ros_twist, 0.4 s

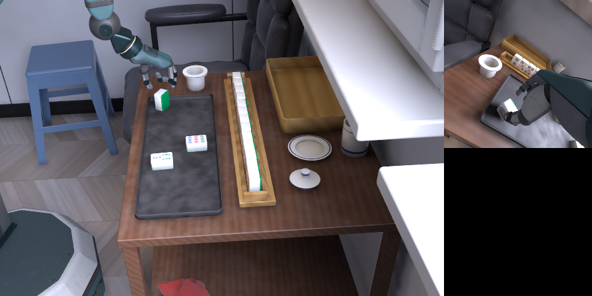R 503 231 79, -3 17 -98, 98 20 0, 29, tips 15 16 125, 15 78 125, 6 43 74. Camera 930 -972 779, -17 79 -59, 98 19 -3

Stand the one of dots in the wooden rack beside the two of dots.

twist: {linear: {x: 0.003, y: -0.009, z: -0.003}, angular: {x: 1.08, y: -0.06, z: -1.04}}
gripper: {position: 0.029}
thumb: {thumb_x: 0.000, thumb_y: 0.000, thumb_z: 0.000}
index: {index_x: 0.000, index_y: 0.000, index_z: 0.000}
middle: {middle_x: 0.000, middle_y: 0.000, middle_z: 0.000}
